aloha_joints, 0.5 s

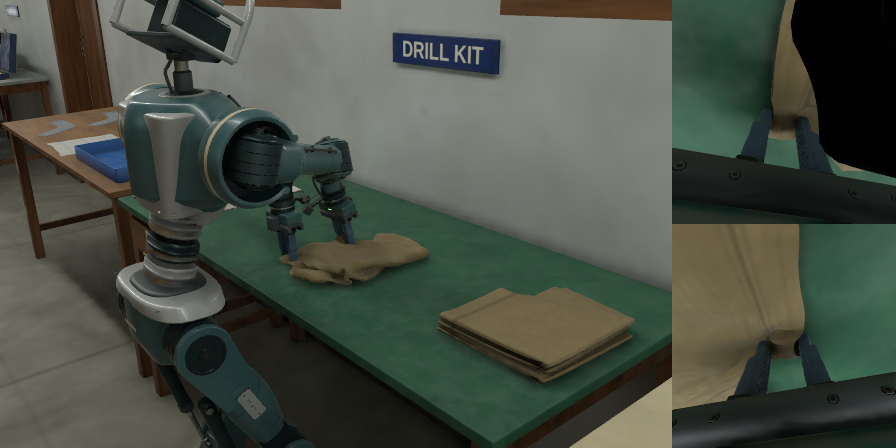R joints 75 -23 -114 36 -97 64 65, 517 141 816, 24 -2 -97, -3 100 -3, 31. L joints 85 43 -122 120 68 -55 83, 332 146 818, 0 -12 -99, -1 -99 12, 28. Torso joints 428. Base. Camera -523 -1280 1519, 54 76 -35, 81 -59 -4
[1.489, 0.748, -2.138, 2.095, 1.184, -0.960, 1.452, 0.26, 1.316, -0.407, -1.989, 0.634, -1.702, 1.115, 1.130, 0.28, 0.428, 0.000, 0.000, 0.000]

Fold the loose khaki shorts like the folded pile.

[1.488, 0.740, -2.139, 2.086, 1.194, -0.968, 1.446, 0.19, 1.308, -0.416, -1.991, 0.617, -1.702, 1.114, 1.125, 0.19, 0.428, 0.000, 0.000, 0.000]
